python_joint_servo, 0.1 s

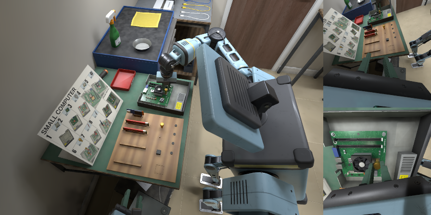R joints 141 59 -112 109 -81 84 129, 483 -320 76, 0 -1 -100, -99 -15 0, 19. L joints -32 102 77 100 -36 73 -93, 477 319 247, 15 -80 -58, -87 17 -46, 36. Torso joints 378. Base. Camera 366 412 911, 11 -57 -81, -98 -20 0
right.servo_j([2.465, 1.037, -1.952, 1.909, -1.409, 1.466, 2.243])
right.gripper.move(0.019)
left.servo_j([-0.562, 1.782, 1.345, 1.747, -0.633, 1.271, -1.614])
left.gripper.move(0.036)
torso.move(0.378)
base.move(0.000, 0.000, 0.000)

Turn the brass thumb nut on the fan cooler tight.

right.servo_j([2.466, 1.039, -1.953, 1.913, -1.410, 1.467, 2.245])
right.gripper.move(0.029)
